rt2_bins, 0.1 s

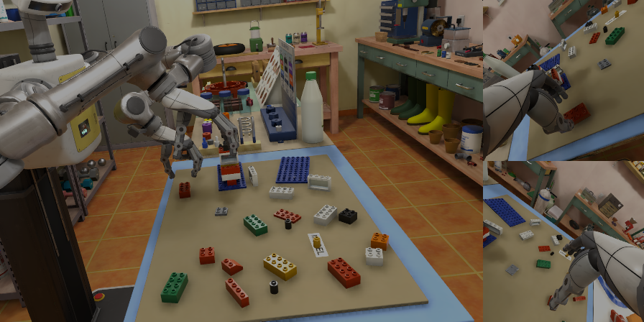R 499 -354 227, 0 0 -100, 100 0 0, 104, tips 9 -10 133, 25 112 135, 7 113 135, -11 113 131. L 404 -105 73, 0 0 -100, -100 -9 0, 47, tips 13 -19 135, 25 -82 136, 6 -82 135, -11 -44 71. Base. Camera 575 -1170 520, 0 93 -37, 99 -4 -9

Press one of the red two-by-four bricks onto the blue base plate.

0 128 128 128 128 128 128 0 128 128 128 128 128 128 128 128 128 128 128 128 128 128 128 129 128 128 140 128 128 128 128 128 128 128 128 128 128 128 128 128 128 128
